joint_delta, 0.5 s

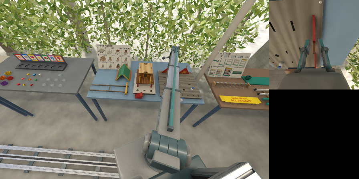R joints 38 84 245 246 0 -84 -104, 799 -577 92, 0 0 -100, 91 -41 0, 26. Torso joints 707. Base. Camera 25 144 909, 58 -21 -79, -34 -94 0

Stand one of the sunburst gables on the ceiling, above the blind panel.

R500487501501500513500474 B500500500
